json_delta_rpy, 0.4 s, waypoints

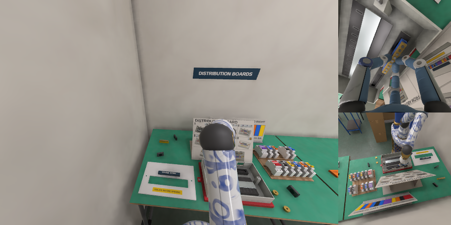R 498 -119 67, -6 1 -100, 100 0 -6, 7, tips 0 -16 146, 6 7 143, -7 7 142. Base. Camera 30 158 720, 86 6 -51, 7 -100 0

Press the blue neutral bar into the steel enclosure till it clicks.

{"arm": {"position": {"x": 0.1, "y": -0.5, "z": -4.1}, "rotation": {"roll": 1.4, "pitch": 0.6, "yaw": 0.5}, "grip": 0.00, "thumb": {"thumb_x": 0.0, "thumb_y": 14.3, "thumb_z": -7.0}, "index": {"index_x": -11.2, "index_y": -10.1, "index_z": -8.2}, "middle": {"middle_x": 10.4, "middle_y": -9.0, "middle_z": -7.6}}, "base": {"forward": 0.1, "left": 0.1, "turn_left": 0.0}}
